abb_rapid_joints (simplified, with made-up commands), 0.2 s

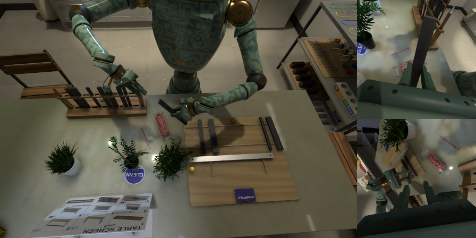R joints 89 43 -91 99 131 -66 -115, 471 -80 326, -3 64 -77, -2 -77 -64, 36. L joints 42 39 -52 99 106 -71 -29, 449 77 202, 5 -73 -68, -100 -7 1, 23. Torso joints 401. Base. Camera 899 243 1013, -46 -14 -88, -34 94 2
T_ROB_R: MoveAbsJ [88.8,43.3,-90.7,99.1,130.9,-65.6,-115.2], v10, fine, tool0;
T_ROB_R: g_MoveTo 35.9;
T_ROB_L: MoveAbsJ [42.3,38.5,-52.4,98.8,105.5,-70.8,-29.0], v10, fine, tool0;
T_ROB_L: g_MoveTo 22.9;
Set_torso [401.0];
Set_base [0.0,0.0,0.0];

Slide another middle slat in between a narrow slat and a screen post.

T_ROB_R: MoveAbsJ [87.2,38.4,-90.0,99.0,127.0,-60.9,-115.9], v300, fine, tool0;
T_ROB_L: MoveAbsJ [42.4,38.6,-52.4,99.0,105.5,-70.9,-28.8], v10, fine, tool0;
T_ROB_L: g_MoveTo 0.0;
Set_base [0.1,-0.2,0.0];
